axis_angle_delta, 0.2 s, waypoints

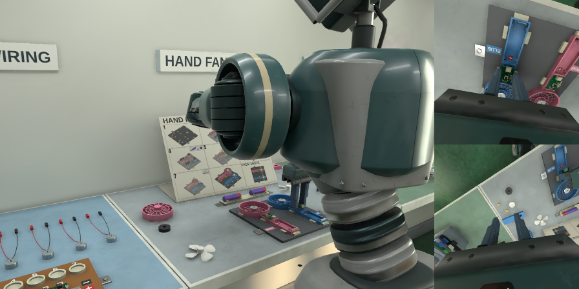R 379 -331 231, 0 0 -100, 0 100 0, 32. L 341 -87 38, 4 1 -100, -26 97 -1, 24. Base. Camera -486 440 417, 93 -30 -21, -31 -95 1

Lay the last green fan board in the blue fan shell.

right position: 0.0 0.0 0.0
left position: 0.0 0.0 -0.6; rotation: 0.11 -0.87 -0.49 0.1; gripper: 2.0
base: 0.0 0.0 0.0
